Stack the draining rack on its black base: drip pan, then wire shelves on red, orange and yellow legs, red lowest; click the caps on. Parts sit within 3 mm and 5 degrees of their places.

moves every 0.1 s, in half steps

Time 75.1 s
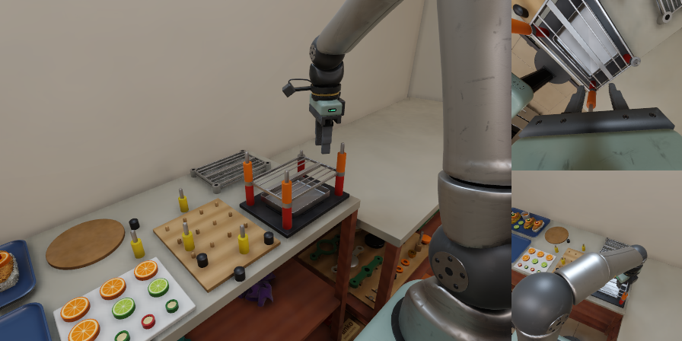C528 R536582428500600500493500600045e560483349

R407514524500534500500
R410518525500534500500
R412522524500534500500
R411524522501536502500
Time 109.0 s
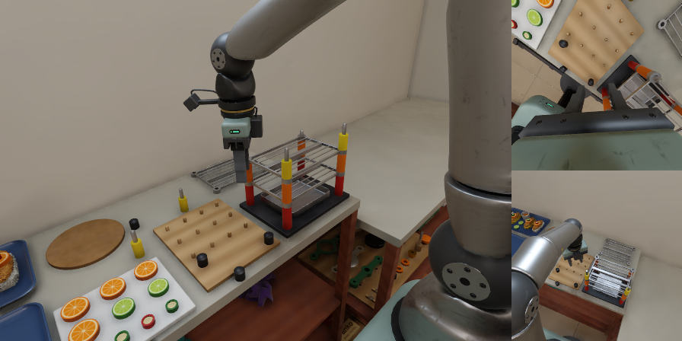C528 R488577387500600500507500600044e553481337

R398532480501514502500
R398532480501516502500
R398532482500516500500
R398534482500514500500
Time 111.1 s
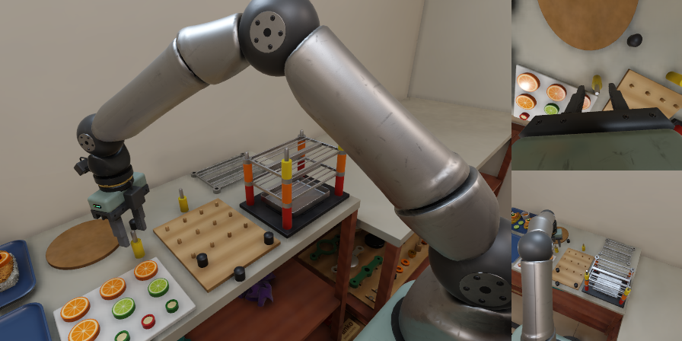C528 R430606376500600500533500595044e508507353

R503550501
R500536500
R500520500
R500508500
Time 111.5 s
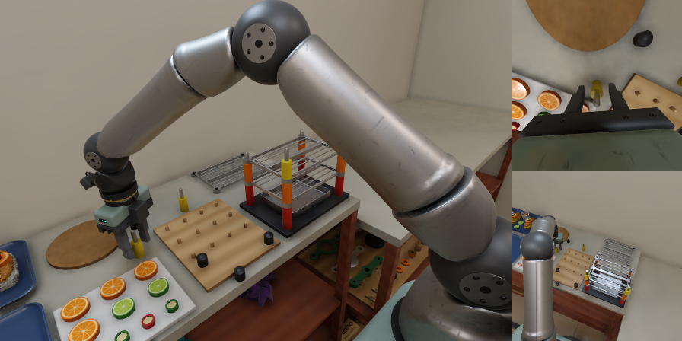C528 R430613376500600500533500595044e506510354

R500502500
R500500500500500500460
R500500500500500500460
R500500500500500500460
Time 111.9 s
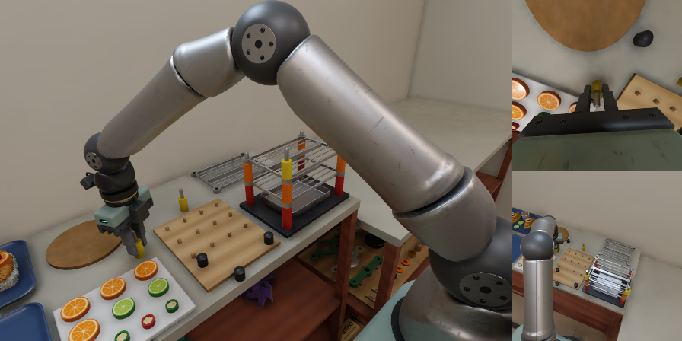C528 R430613376500600500533500595021e506510354

R500500500500500500490
R500498500500500500490
R500488500500500500490
R501474502
R512460507
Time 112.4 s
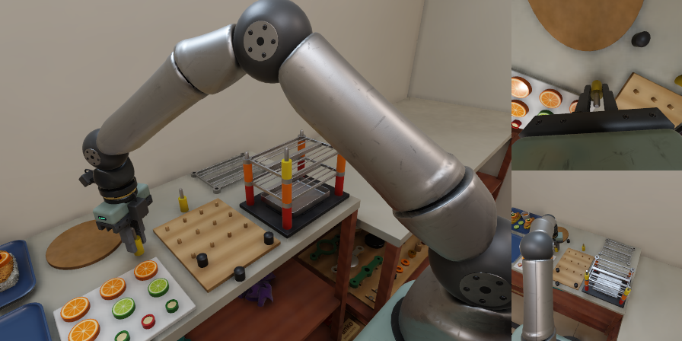C528 R430611376500600500533500595020e507509353

R528448518
R548440532
R563436543
R571438548
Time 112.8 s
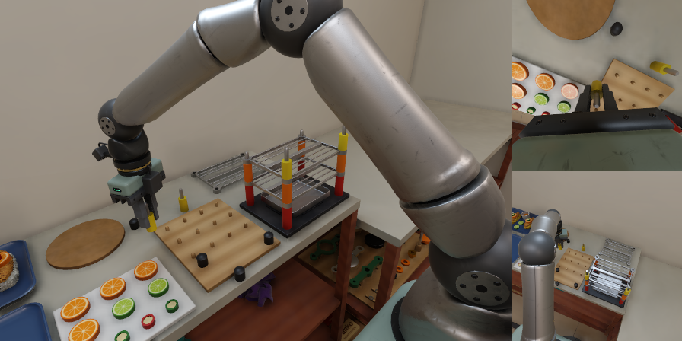C528 R440598383500600500533500595020e517501354

R576440548
R577444550
R576444553
R576444553
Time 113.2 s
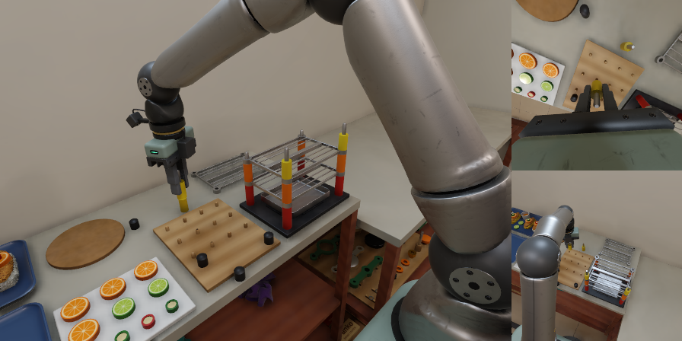C528 R457585394500600500533500595020e530493353

R577444550
R577446550
R578446552
R578446552
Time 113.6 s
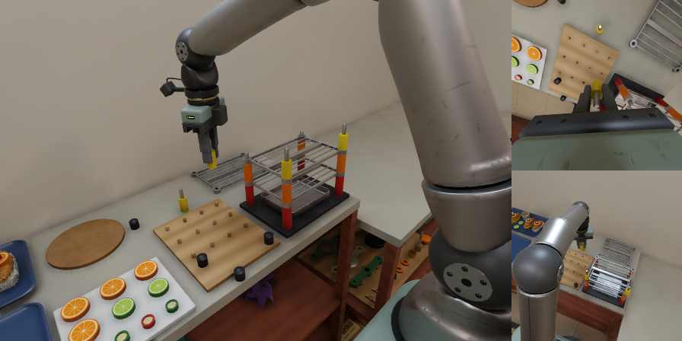C528 R474573405500600500533500595020e541487351

R575448551
R569458547
R558470539
R536484525
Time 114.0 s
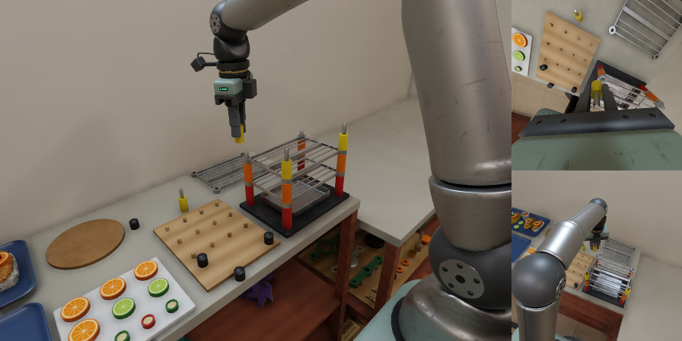C528 R489563415500600500533500595020e548485350

R517498512
hold
hold
hold
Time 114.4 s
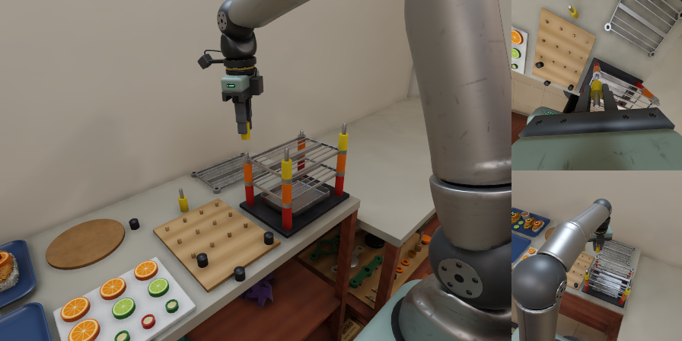C528 R491563417500600500533500595020e549485350

hold
hold
R500514500
R500532500
R498540501
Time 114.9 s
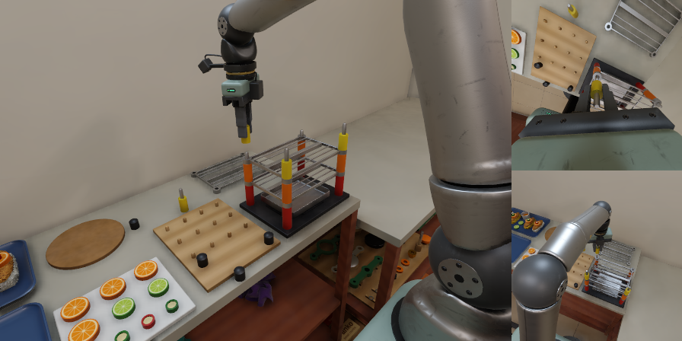C528 R491567417500600500533500595020e549485351

R500540500
R500534500
R500528500
R500524500
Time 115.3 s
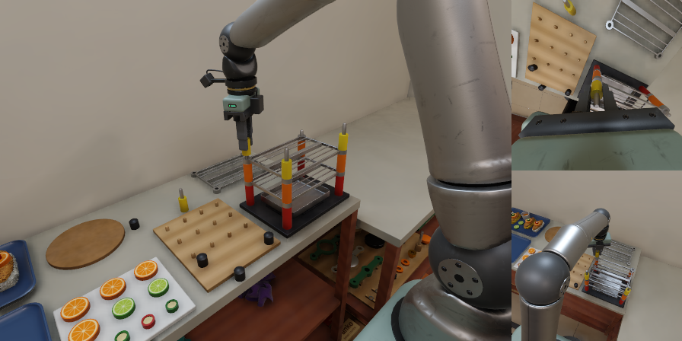C528 R491574417500600500533500595020e547486352

R500524500
R500522500
R500516500
R500506500
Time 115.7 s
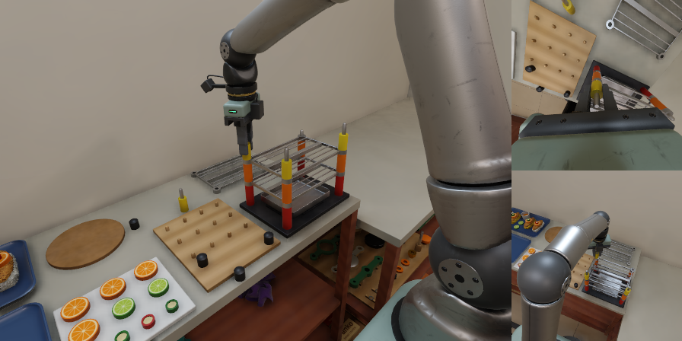C528 R491576417500600500533500595020e547487353

R500500500
hold
hold
R500500500500500500524
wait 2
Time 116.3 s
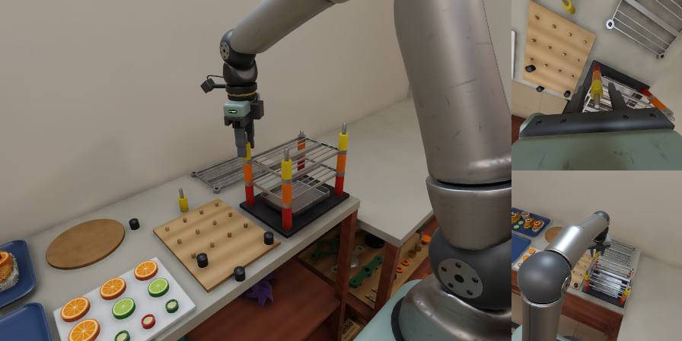C528 R491576417500600500533500595044e547487353

hold
R500490500
R500474500
R491466500
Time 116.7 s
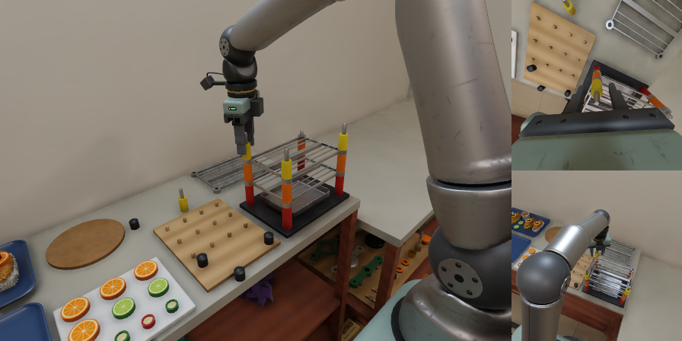C528 R491574417500600500533500595044e547486352

R474468501
R452488501500502500500
R429514500500506500500
R416536500500514500500
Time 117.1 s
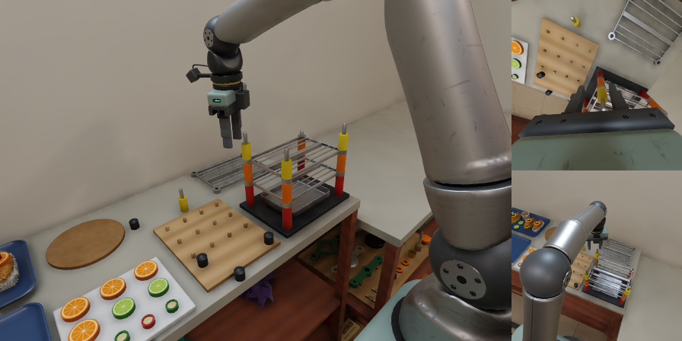C528 R481571417500600500535500594044e542489355

R417550502500524500500
R423554501501532502500
R425556500501536502500
R423558501500530500500
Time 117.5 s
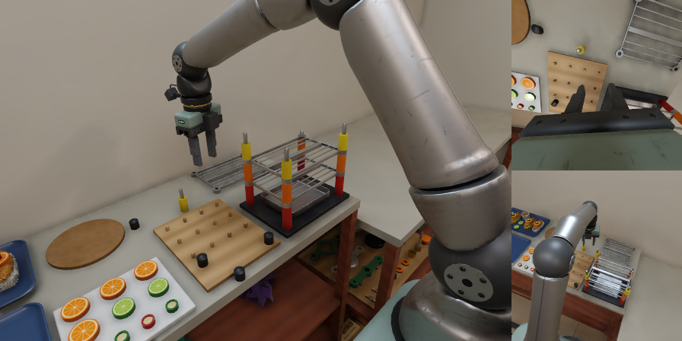C528 R463583417500600500555500584044e529497361

R420562500500520500500
R429560500501512502500
R445550500
R462538500
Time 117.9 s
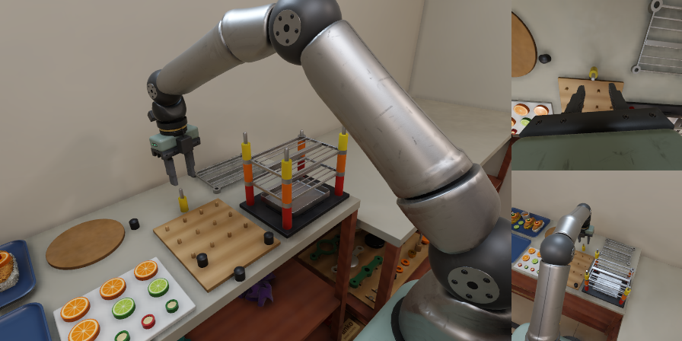C528 R448595417500600500563500577044e517508366

R482522500
R496508500
hold
R500502500
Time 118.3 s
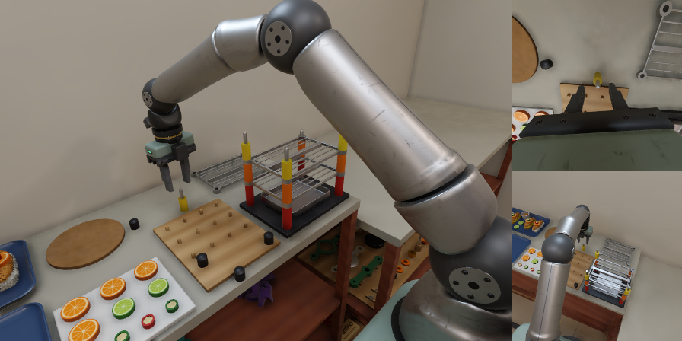C528 R446599417500600500563500577044e515510367

hold
hold
hold
R501512502
R503530501
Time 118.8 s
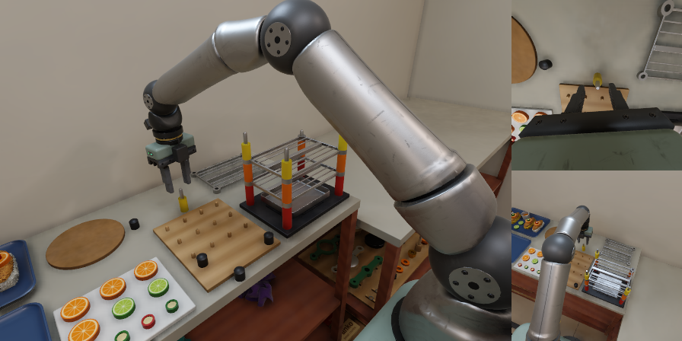C528 R446601417500600500563500577044e515510367

R503548501
R503556501
R501550502
R500536500
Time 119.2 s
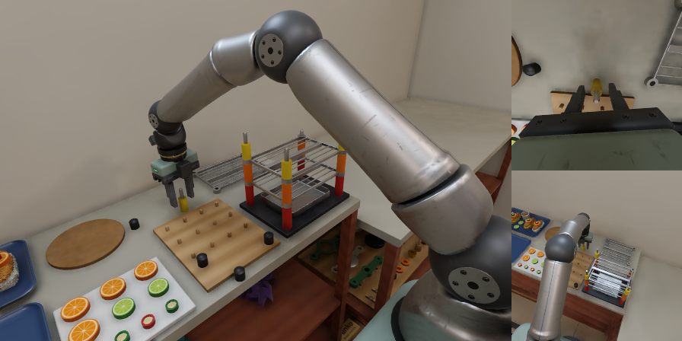C528 R446612418500600500563500577044e513514369

R500518500
R500508500
R500504500
hold
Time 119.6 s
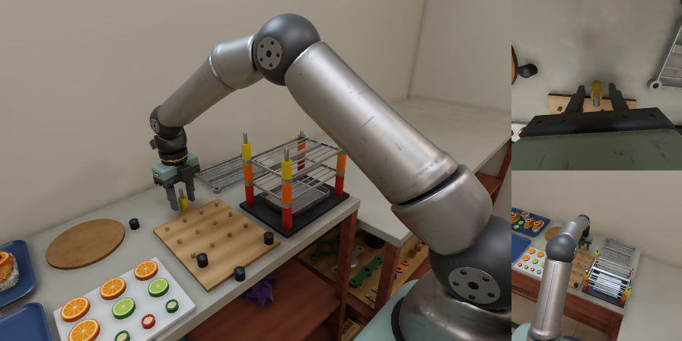C528 R446613418500600500563500577044e512515370

R500500500500500500460
R500500500500500500460
R500500500500500500473
hold
R500498500
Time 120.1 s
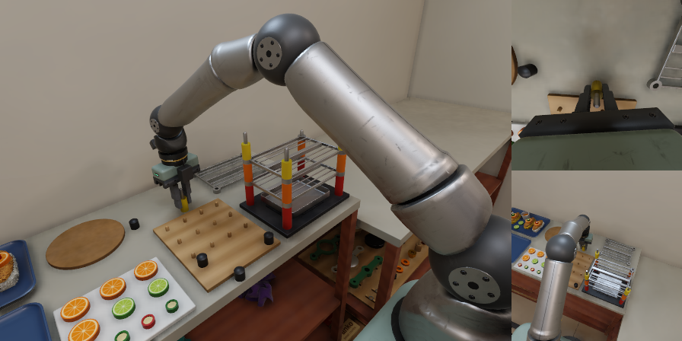C528 R446613418500600500563500577021e512515370

R500486500
R502472499
R512452503500498500500
R525436510500496500500
